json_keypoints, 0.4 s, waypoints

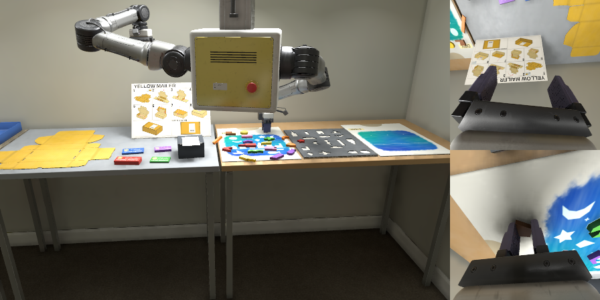R 571 -79 25, 0 0 -100, -96 -29 0, 24. L 366 515 446, 0 0 -100, 0 100 0, 94. Base. Camera -1267 -189 613, 92 17 -36, 18 -98 -1
{"right": {"points": [571.1, -78.7, 144.5, 592.2, -72.2, 24.5, 550.1, -84.9, 24.5]}, "left": {"points": [366.1, 514.8, 566.4, 366.1, 571.8, 446.4, 366.1, 457.8, 446.5]}, "base": [0.0, 0.0, 0.000]}

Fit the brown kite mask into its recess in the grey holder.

{"right": {"points": [560.5, -86.9, 176.2, 579.4, -83.0, 56.3, 542.2, -90.5, 56.2]}, "left": {"points": [365.9, 514.7, 566.7, 365.9, 571.7, 446.7, 365.9, 457.7, 446.7]}, "base": [0.1, 0.0, 0.000]}
